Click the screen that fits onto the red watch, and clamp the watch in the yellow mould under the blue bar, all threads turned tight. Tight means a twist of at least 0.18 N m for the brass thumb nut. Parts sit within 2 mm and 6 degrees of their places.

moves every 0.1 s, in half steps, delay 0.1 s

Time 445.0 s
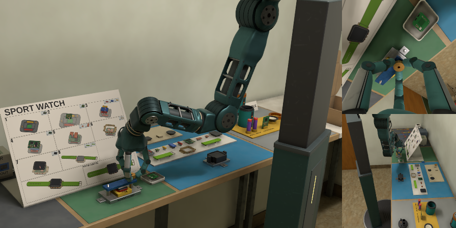C518 R476657567501600500568499427021t500481651i516509651m484509651e544612587

R500498500502470499500t500499500i501501500m499501500
R500500500499404498500
R501500502499384498500
R501500502500382500500t500499501i501501501
R500500500498382501500t500503499i496498499m505497498
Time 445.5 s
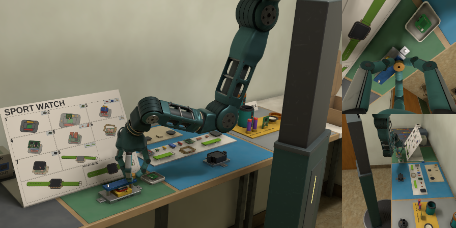C518 R476657567501600500586499449025t500479652i518510651m482510652e547613589

R500500500499434503500t500508497i491495496m510494496
R500500500499530503500t500510495i488493494m512493494
R500500500500596500500t500506497i492495496m510495495
R500500500500618500500t500505498i494496497m508496496
R500498500500618500500t500502499i497498498m504498498
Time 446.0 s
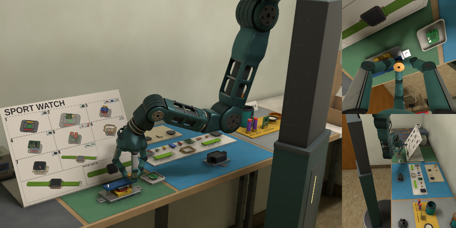C518 R476657567501600500593499465021t500481651i516509651m484509651e549614591

R500498500500618500500t500501500i500500501m500500501
R498498501503564501500t500499500i501500500m499500500
R500500500502470499500
R502500499499404498500i500500499m500500499
R501500502500384500500
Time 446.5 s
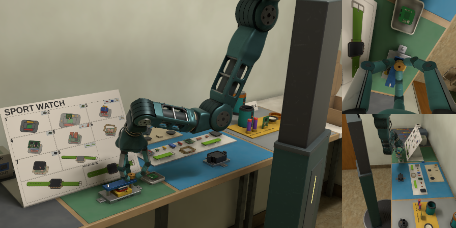C518 R476657567501600500565500424024t500479652i518510651m483510651e544612588

R501500502498382501500t500499501i501501501m499501501
R500500500498382501500t500503499i496498499m504497499
R498498501499410503500t500507497i491495496m510494496
R498498501499458503500t500510496i488493495m512493494
R498500501500488500500t500508497
